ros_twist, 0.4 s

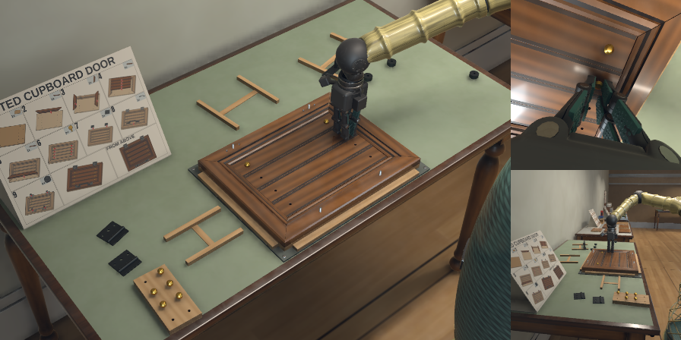R 584 -467 53, 0 0 -100, -46 -89 0, 14. Base. Camera 200 982 1361, 29 -65 -70, -91 -41 1

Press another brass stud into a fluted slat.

twist: {linear: {x: 0.000, y: 0.001, z: -0.023}, angular: {x: 0.00, y: 0.00, z: 0.00}}
gripper: {position: 0.007}
cmd_vel: {linear: {x: 0.000, y: 0.000}, angular: {z: 0.000}}
